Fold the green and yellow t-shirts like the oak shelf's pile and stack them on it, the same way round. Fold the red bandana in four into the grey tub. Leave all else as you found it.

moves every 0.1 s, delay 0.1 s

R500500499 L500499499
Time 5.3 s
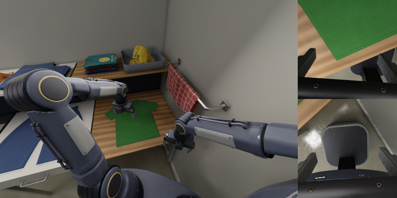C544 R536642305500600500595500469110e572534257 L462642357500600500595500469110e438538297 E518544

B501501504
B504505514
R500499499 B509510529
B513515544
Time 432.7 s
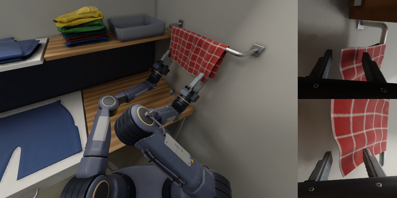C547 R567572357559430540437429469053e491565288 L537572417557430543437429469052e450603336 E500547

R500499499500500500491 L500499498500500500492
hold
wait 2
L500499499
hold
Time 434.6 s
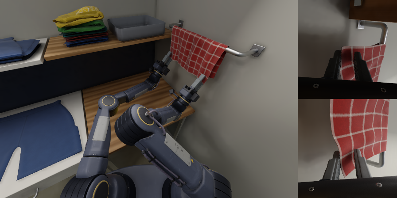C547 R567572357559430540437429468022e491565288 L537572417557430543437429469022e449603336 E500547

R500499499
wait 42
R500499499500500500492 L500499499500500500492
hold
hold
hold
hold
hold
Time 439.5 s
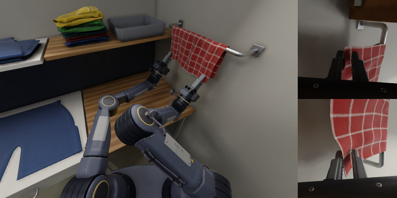C547 R567572357559430540437429468014e491565288 L537572417557430544437429469014e449603336 E500547

R500500499500500500494 L500499499500500500494
hold
hold
hold
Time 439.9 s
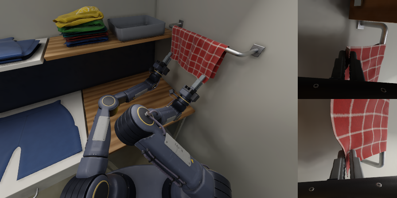C547 R567572357559430540437429468007e491565288 L537572418557430544437429469007e449603336 E500547

R500499499500500500495 L500500498501500500495
hold
hold
hold
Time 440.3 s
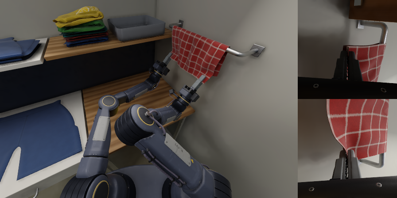C547 R567572357559430540437429469002e491565288 L537572417557430543437429469002e449603336 E500547

hold
hold
hold
hold
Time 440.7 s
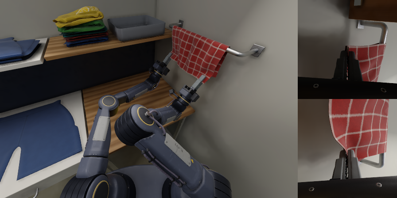C547 R567572357559430540437429469002e491565288 L537572417557430543437429469002e449603336 E500547

hold
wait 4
Re503497502
Re510491504
Re516486505 L501499499
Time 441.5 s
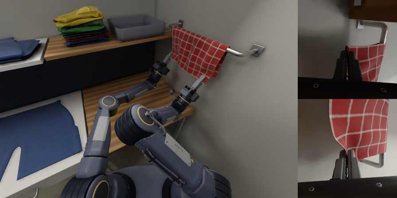C547 R567572357559430540437429469002e491565288 L537572417557430543436429469002e449603336 E500547

R496499496500500501500e515483499 L497498497
R483497489497500505500 L484497491
R471495482495500509500 L471495484
R465494479494500511500 L465495481
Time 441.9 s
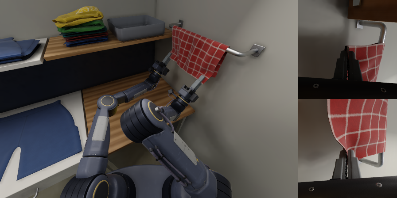C547 R564572355561432541439427470002e496557285 L534572416557430543437429469002e446602335 E500547

R466495481494500511500 L467495481500500500500
R469496482493500511500 L470496483
R470496483493501511500 L471496483
R471496483494501511500 L471496483
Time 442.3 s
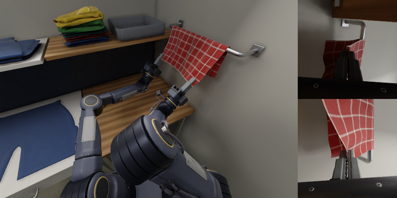C547 R552570349569444546450417476002e499547265 L522570410557430544437429469002e429599333 E500547

R473497485494500511500 L473496484
R477498486494500511500e523484483 L476497486
R479497487494500511500e527483491 L478498486500500500500
R482497489494500512500e523487492 L479498487498500503500
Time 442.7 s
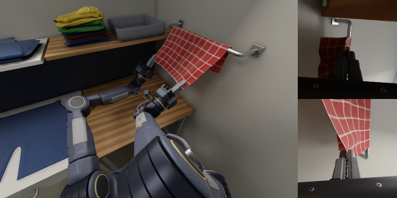C547 R540569342577461551464408485002e506541253 L510569404557430544437429469002e417596328 E500547

R483498490494500513500e514493488 L481498487497501506500
R483498491495500514500e512495488 L481497486497501508500
R484498492495499513500 L482498485497501509500
R486498492494499514500 L482498485496501509500
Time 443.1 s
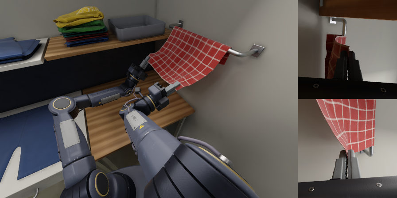C547 R531569338583482553483402494002e514536248 L501568398562436546441424472002e407590321 E500547

R487499492494499514500 L484499485496501509500
R487499493495500514500 L484499485496501509500
R488499493495500513500 L485499486497501509500
R488498494495499513500 L486498486497501509500
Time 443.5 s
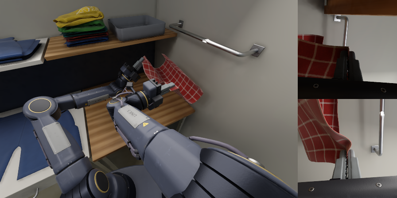C547 R525568335584503555503400502002e520534247 L493568392570447548451416477002e398579310 E500547

R489498494494499514500 L487498486496501508500
R489499494494499514500 L487498486496501508500
R490499495494499514500 L487498486496501509500
R490499495495499513500 L488498487497501509500
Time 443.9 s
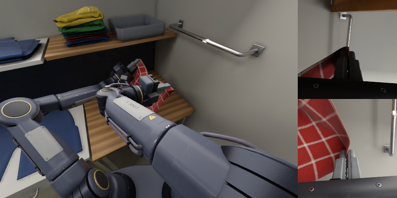C547 R520568333580524555522403510002e526532247 L487568387576458550462409482002e395570299 E500547

R490499495495500514500 L489498488497501509500
R490500495495500514500 L491499489496501509500
R491499495494499514500 L492499490496502509500
R491499495494499514500 L492499491496502509500
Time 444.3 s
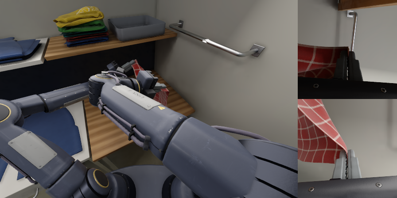C547 R515568331573543553540410518002e530531248 L482568382581471551473404488002e395560289 E500547

R491499496494499513500 L492499493497501509500
R491500496495499512500 L493499494496499509500
R492500495495499511500 L494499495496497510500
R491499495495499510500 L495499496496495511500
